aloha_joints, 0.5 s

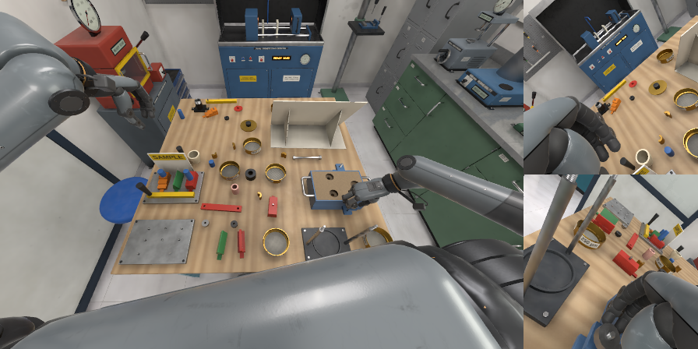R joints -32 80 1 108 115 -56 -89, 318 -423 958, 1 1 -100, 23 97 1, 31, tips 17 23 123, 26 70 124, 6 71 124, -13 40 63. L joints 38 74 -22 129 67 -79 41, 546 215 1286, 1 0 -100, -97 26 -1, 26, tips 16 -25 124, 25 -68 124, 6 -68 125, -13 -40 67. Torso joints 845. Base. Head -11 57. Camera 119 -15 1587, 54 -11 -84, -20 -98 0
[0.657, 1.296, -0.378, 2.251, 1.166, -1.378, 0.724, 0.27, 0.016, -0.025, 0.124, 0.025, -0.068, 0.124, 0.006, -0.068, 0.125, -0.013, -0.040, 0.067, -0.554, 1.389, 0.013, 1.893, 2.014, -0.974, -1.551, 0.33, 0.017, 0.023, 0.123, 0.026, 0.070, 0.124, 0.006, 0.071, 0.124, -0.013, 0.040, 0.063, 0.845, 0.000, 0.000, 0.000, -0.197, 0.990]

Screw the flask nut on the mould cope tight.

[0.656, 1.297, -0.378, 2.252, 1.165, -1.378, 0.725, 0.28, 0.017, -0.025, 0.124, 0.025, -0.068, 0.124, 0.006, -0.068, 0.125, -0.013, -0.040, 0.067, -0.079, 1.328, -0.348, 1.796, 1.797, -1.547, -2.144, 0.26, 0.016, 0.027, 0.124, 0.026, 0.066, 0.125, 0.006, 0.068, 0.125, -0.013, 0.040, 0.066, 0.846, 0.000, 0.000, 0.000, -0.195, 0.989]
